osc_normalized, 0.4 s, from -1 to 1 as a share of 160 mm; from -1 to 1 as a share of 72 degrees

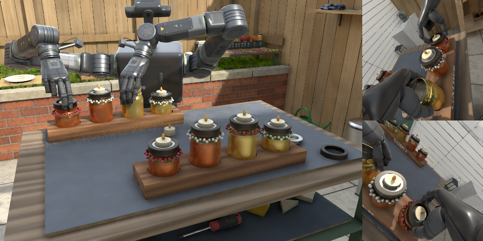R 497 -251 985, -1 0 -100, 87 49 -1, 66, tips 15 6 125, 24 88 125, 6 87 125, -10 42 56, -22 42 51. L 418 -43 976, -2 2 -100, -88 47 3, 73, tips 16 -6 125, 21 -96 127, 4 -91 125, -13 -92 121, -28 -93 108. Base. Camera 1468 107 1290, -93 2 -36, 2 100 0

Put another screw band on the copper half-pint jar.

[0.000, 0.002, -0.001, 0.007, -0.015, 0.000, -0.08, 0.000, 0.000, 0.000, 0.000, 0.000, 0.000, 0.000, 0.000, 0.000, 0.000, 0.000, 0.000, 0.000, 0.000, 0.000, -0.004, 0.005, -0.025, -0.004, -0.002, 0.000, -0.21, 0.000, 0.000, 0.000, 0.000, 0.000, 0.000, 0.000, 0.000, 0.000, 0.000, 0.000, 0.000, 0.000, 0.000, 0.000, 0.000, 0.000, 0.000]
